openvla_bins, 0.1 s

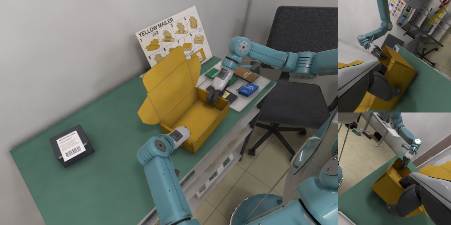R 203 -57 842, 1 65 76, -70 55 -46, 31, tips 14 26 124, 21 72 125, 3 72 126. L 41 111 758, 3 33 94, -67 71 -23, 8, tips 14 -37 123, 20 -60 125, 2 -61 123. Base. Camera 1471, -6 -68 -73

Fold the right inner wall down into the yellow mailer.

128 128 128 128 128 128 66 128 128 128 128 127 128 128 128 128 127 119 120 111 129 130 36 128 131 128 128 126 128 128 126 128 128 128 128
